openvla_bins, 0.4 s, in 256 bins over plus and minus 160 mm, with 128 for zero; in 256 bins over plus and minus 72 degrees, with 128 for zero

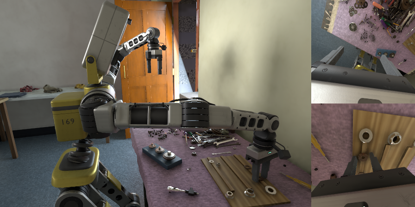R 379 264 696, 4 97 25, -90 14 -41, 37. L -8 -184 1100, 3 97 25, 50 20 -84, 110. Base. Camera 472, -4 -97 -25

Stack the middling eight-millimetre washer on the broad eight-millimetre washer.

128 127 128 128 128 128 1 128 128 128 128 128 128 255 128 128 128
